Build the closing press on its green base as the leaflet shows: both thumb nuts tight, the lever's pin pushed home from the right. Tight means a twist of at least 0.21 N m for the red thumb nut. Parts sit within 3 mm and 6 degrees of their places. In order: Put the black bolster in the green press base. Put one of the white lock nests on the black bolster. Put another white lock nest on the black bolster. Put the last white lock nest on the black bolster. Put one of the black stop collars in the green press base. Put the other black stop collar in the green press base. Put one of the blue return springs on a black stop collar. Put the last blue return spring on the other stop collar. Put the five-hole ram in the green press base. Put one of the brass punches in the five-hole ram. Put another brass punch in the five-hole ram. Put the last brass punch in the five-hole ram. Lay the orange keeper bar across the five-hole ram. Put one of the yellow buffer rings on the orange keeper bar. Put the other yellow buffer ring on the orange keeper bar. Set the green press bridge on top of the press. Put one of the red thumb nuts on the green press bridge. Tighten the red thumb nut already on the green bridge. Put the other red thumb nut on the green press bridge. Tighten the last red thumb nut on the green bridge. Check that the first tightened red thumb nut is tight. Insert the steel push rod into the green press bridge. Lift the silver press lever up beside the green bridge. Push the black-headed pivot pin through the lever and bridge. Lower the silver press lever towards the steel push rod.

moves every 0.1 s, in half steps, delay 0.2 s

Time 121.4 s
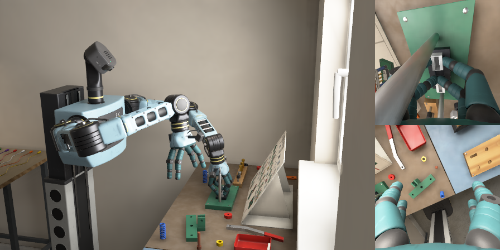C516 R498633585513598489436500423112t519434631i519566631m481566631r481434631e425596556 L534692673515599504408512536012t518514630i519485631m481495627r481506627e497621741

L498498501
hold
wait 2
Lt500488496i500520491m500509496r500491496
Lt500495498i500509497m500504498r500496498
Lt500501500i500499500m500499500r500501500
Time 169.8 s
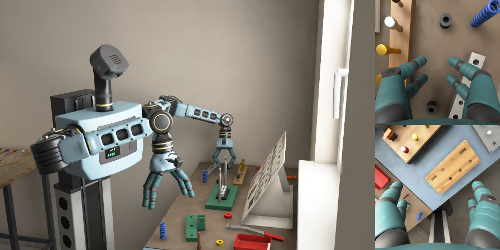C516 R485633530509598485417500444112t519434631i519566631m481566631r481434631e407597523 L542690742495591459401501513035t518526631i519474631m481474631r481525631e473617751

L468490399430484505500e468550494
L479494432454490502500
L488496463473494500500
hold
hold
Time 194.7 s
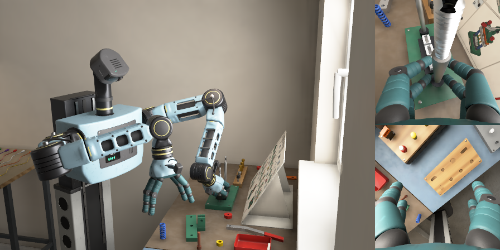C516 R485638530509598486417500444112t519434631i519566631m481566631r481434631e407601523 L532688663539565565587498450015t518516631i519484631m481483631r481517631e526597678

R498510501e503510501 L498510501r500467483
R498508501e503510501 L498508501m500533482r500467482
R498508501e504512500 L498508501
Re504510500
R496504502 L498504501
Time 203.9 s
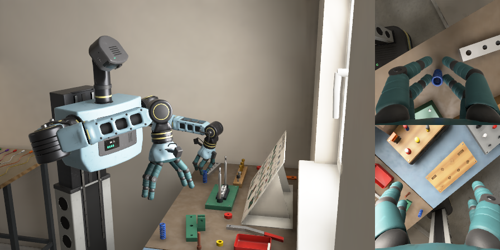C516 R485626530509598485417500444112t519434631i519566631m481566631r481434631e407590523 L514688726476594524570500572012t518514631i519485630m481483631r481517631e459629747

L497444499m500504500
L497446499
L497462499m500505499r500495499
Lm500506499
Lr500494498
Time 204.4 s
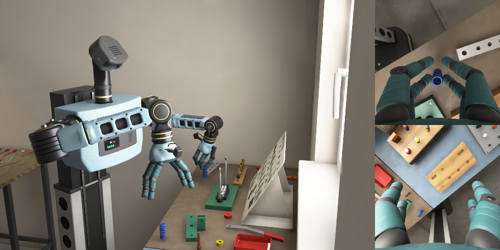C516 R485626530509598485417500444112t519434631i519566631m481566631r481434631e407589523 L514680726476594524570500572012t518515631i519486631m481483632r481517632e459629747

Lr500494498
Lm500507498r500493498
hold
Lm500507497
Lm500508497r500492497
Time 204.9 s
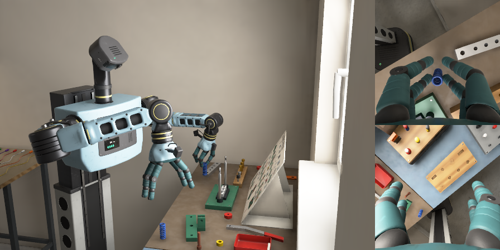C516 R485626530509598485417500444112t519434631i519566631m481566631r481434631e407589523 L514678726476594524570500572012t518515631i519486631m481483632r481517632e459629747

L497498499
Lm500508497r500491497
hold
Lm500509496
Lr500490496
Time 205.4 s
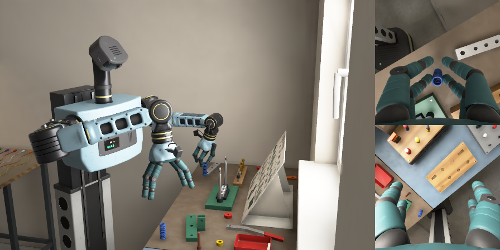C516 R485626530509598485417500444112t519434631i519566631m481566631r481434631e407590523 L514678726475594524570500572012t518515631i519486631m481484632r481517632e459629747

hold
Lm500509496r500489496
R497496499 L497494499m500510496
R497484499e502486499 L497482499e503482501
R498468501e502470499 L497466499m500511496r500489496e503464501
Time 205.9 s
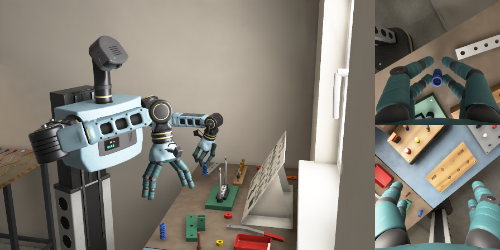C516 R485626530509598485417500444112t519434631i519566631m481566631r481434631e407590523 L514678726476594524570500572012t518515631i519486631m481483631r481516631e459629747

R496450502e502452499 L498448501m500511497e503448501
R496434502e503442501 L498434501m500512497r500488496e503442501
R496432500e501440502 L498432501e503442501
R497438499e501442502 L497438499m500512496e503444501
R497444499e501446502 L497444499e503448501
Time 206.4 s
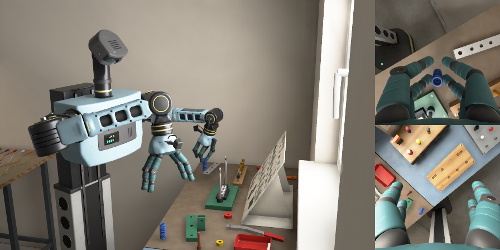C516 R485619530509598485417500444112t519434631i519566631m481566631r481434631e407583523 L514671726475594524570500572013t518515631i519486631m481484631r481516631e459622748

R497448499e502450499 L497448499m500513495r500487495e502452499
R497448499e502450499 L498448501e502448499
R496446500e500446500 L498446501e502446499
R496452500e500448500 L498450501m500514495e502444499
R496464500e499456498 L497462499r500486495e502452499
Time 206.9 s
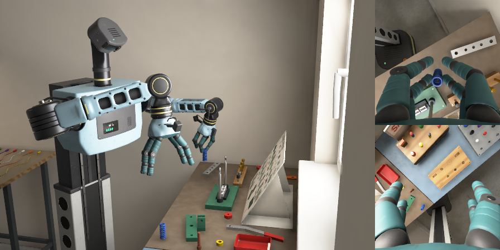C516 R485606530509598485417500444112t519434631i519566631m481566631r481434631e407570523 L514658726475594524570500572013t518515631i519486631m481484632r481516631e459609748

hold
Lm500514494
Lm500515494
hold
Lr500485494
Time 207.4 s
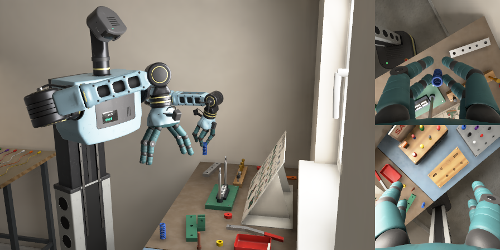C516 R485601530509598485417500444112t519434631i519566631m481566631r481434631e407565523 L514653726475594524570500572013t518515631i519486631m481484632r481516631e459603748

Lm500515494
L497496499
L509484482500504500500r500484494
L525466458500510500500m500516494e555484503
L546450424502518499500e597464504
L564444397500526500500m500516493e632448495
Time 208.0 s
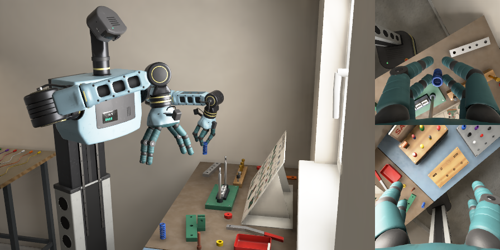C516 R485601530509598485417500444112t519434631i519566631m481566631r481434631e407564523 L515651725476594524571500571013t518515631i519486631m481484631r481516631e460603748

L573454379500530500500r500483493
L575468376500530500500
L564484393500524500500m500517493e630446455
L549494416499518498500
L530498449r500482493
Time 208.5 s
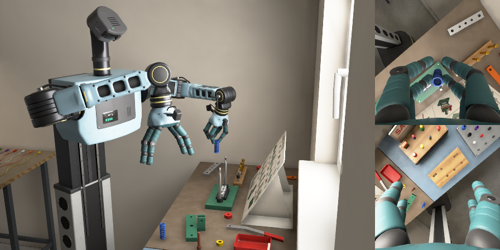C516 R485601530509598485417500444112t519434631i519566631m481566631r481434631e407565523 L529643704480594529582500557013t518515631i519486631m481484631r481516631e485594746

L514500475497506499500
R496498502
hold
L497498499499500498500r500481492
L497498499
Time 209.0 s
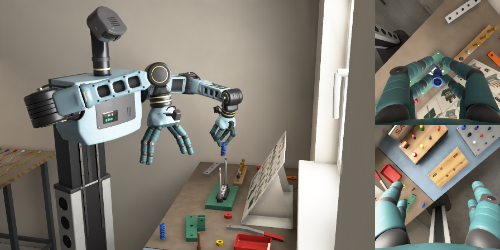C516 R485601530510598485417500444112t519434631i519566631m481566631r481434631e407565523 L534643696482594530586500551013t518515631i519486631m481485631r481516631e498587740

Lm500518492
hold
L499498503
L506500508497500499500r500480492
L511502512496500500500
L513502516494500501500
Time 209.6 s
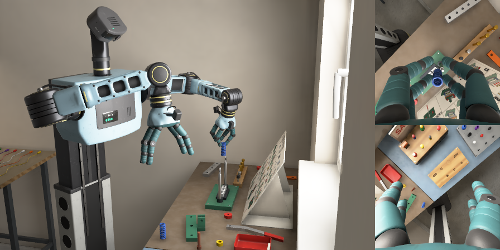C516 R485601530509598485417500444112t519434631i519566631m481566631r481434631e407565523 L535643696483594530586500552013t518515631i519486631m481485631r481516631e498588740

L509500513m500519492r500480491
L506500511497500499500
L503500505
L499504503r500479491
L497512499
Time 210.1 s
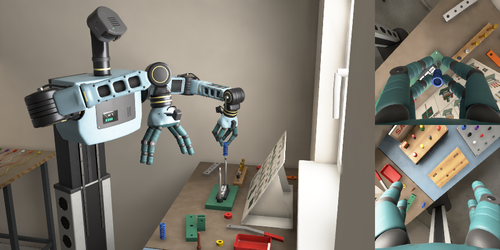C516 R485601530509598485417500444112t519434631i519566631m481566631r481434631e407565523 L537644698482595527586502552013t518515631i519486631m481485631r481516631e496589741

L497524499
L497534499m500520491
L498536501
L496530502
L496518502r500478490
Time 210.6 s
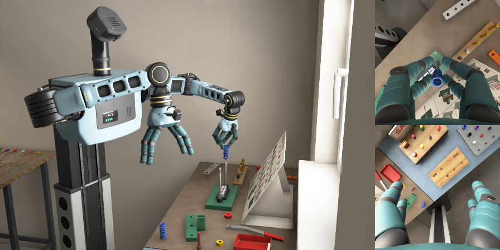C516 R485601530509598485417500444112t519434631i519566631m481566631r481434631e407565523 L537648698482595527586501552013t518515631i519486631m481485631r481516631e497589741

hold
hold
Lm500521491
L497498499
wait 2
L499500498498500501500r500477489
L499504498
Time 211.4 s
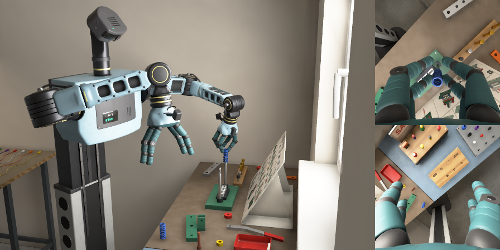C516 R485601530509598485417500444112t519434631i519566631m481566631r481434631e407565523 L537652698482595527586501552013t518515631i519486631m481485631r481516631e497589741

L497508499
L497508499m500522490
L496508500
Lr500477489
hold
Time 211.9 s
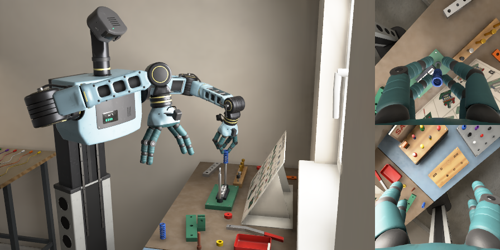C516 R485601530509598485417500444112t519434631i519566631m481566631r481434631e407565523 L537653698482595526586502552013t518515631i519486631m481484631r481515631e497589740

hold
hold
L497524499m500523490e506504495
L497552499r500476489e513498491
L499578498502502499500e528488481
L499590498503502501500e540470473
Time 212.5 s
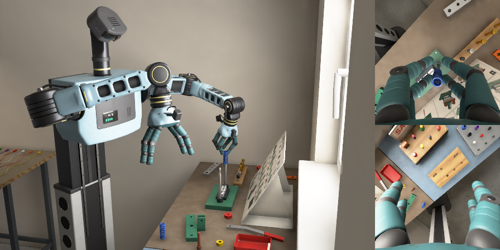C516 R485601530509598485417500444112t519434631i519566631m481566631r481434631e407565523 L537655698482595526586502552013t518515631i519486631m481485631r481515631e497589740

L498592501m500523489e559444458
L498586501e571424441
L498570501m500523489r500475488e565434439
L499550498e549458447
L499530498499498498500e528482467
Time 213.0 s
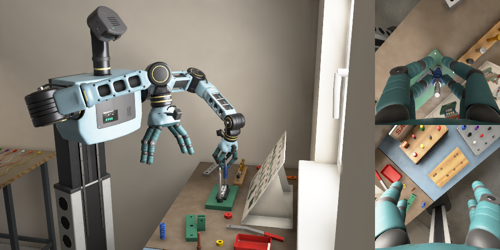C516 R485601531509598485417500444112t519434631i519566631m481566631r481434631e407564523 L537672698481594528586503551013t518515631i519486631m481485631r481515631e507581734

hold
hold
hold
hold
Lm500524488
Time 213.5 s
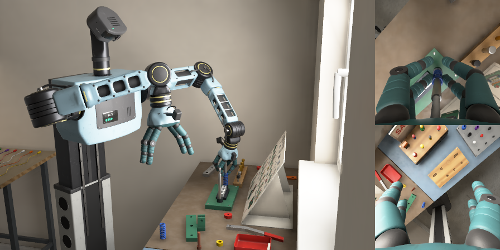C516 R485601531510598485417500444112t519434631i519566631m481566631r481434631e407565523 L537679698481594528586502552013t518515631i519486631m481485631r481515631e513576727

L497498499r500474487
hold
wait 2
Lt500509500i500490500m500515491r500483490
Lm500513491r500485490
Lm500512492r500486491
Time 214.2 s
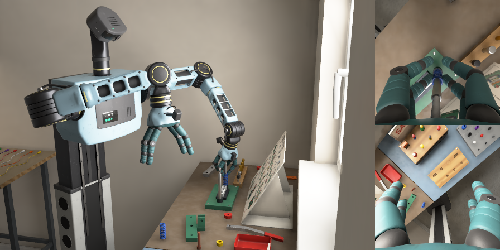C516 R485601530509598485417500444112t519434631i519566631m481566631r481434631e407565523 L537679698481594528586502552013t518515631i519486631m481485631r481515631e512576728

Lm500510493r500488492
Lm500509495r500489494
Lm500508496r500491495
L501486493m500507497r500492496
L506464486m500505498r500494497
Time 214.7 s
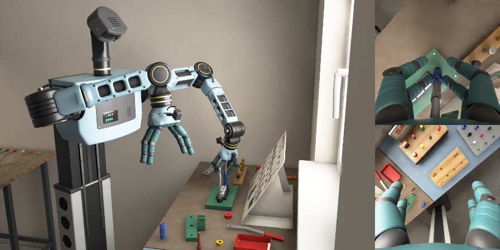C516 R485601531509598485417500444112t519434631i519566631m481566631r481434631e407565523 L537679698481594528586502552031t518524631i519476631m481484628r481516628e513576728

L508440476m500504498r500495498
L508416471m500503499r500496499
L501402472m500502500r500498500
L494394476m500497502r500503502
L484396481m500492503r500509503e458568535
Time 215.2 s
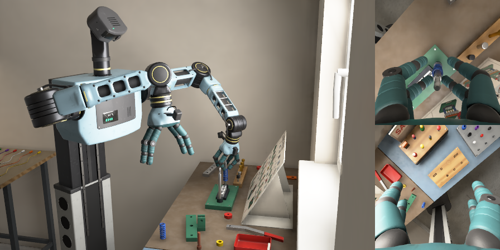C516 R485601530509598485417500444112t519434631i519566631m481566631r481434631e407565523 L539670695481594528586502552031t518524631i519476631m481485627r481514627e510576730

L463408490501502502500m500492503r500509503e452582529
L442426501r500507502e446582526
L421452512m500496501r500504501e434570529
L405474522e425550534
L396488529e416540534
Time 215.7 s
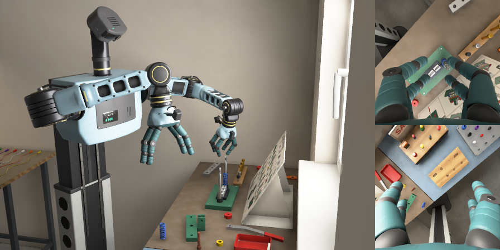C516 R485601530509598485417500444112t519434631i519566631m481566631r481434631e407565523 L533652692482595527586502551031t518524631i519476631m481478631r481522631e500591738

L399494532e415536531
L411496528503498501500
L432496521
L457498513
L479498507
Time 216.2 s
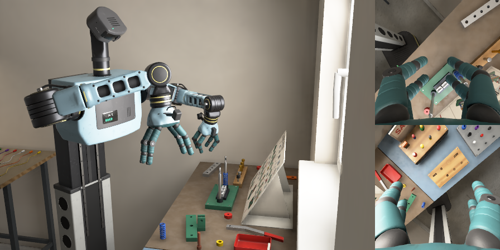C516 R485601530509598485417500444112t519434631i519566631m481566631r481434631e407565523 L515650696482595527586502551031t518524631i519476631m481476631r481523631e483601744

hold
hold
hold
hold
hold
hold
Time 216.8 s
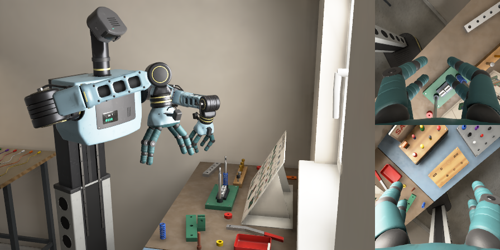C516 R485601530509598485417500444112t519434631i519566631m481566631r481434631e407565523 L511650697481594528586502551031t518524631i519476631m481476631r481523631e478603745

L496502497498498501500
L493510490496494505500
L485520481491490509500e498522492
L480532465485486515500e497536486
L473542448478482518500e494552476
L467550427473478525500e496562471
L459554407466476531500e499572458
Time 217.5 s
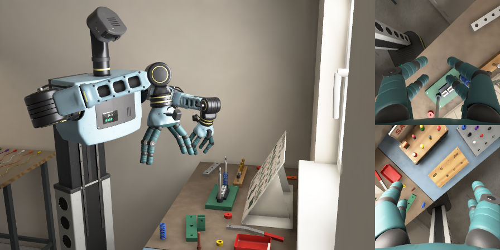C516 R485601530509598485417500444112t519434631i519566631m481566631r481434631e407565523 L509653695476594523583508555031t518524631i519476631m481476631r481523631e478605744

L452554381463478537500e506582445
L444548353460480541500e511588429
L435538326459484546500e522592412
L426522304460490550500e531590394
L414504290464500552500e542582377
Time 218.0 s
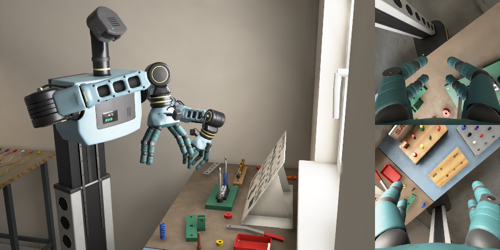C516 R485601530509598485417500444112t519434631i519566631m481566631r481434631e407565523 L501664675454589498569538562032t518524631i519476631m481476631r481523631e479620735

L402484285469510550500e552568361
L390468287476520546500e562550346
L379454301486528539500e568530336
L371448324497536529500e575506331
L370452353506540517500e574482329
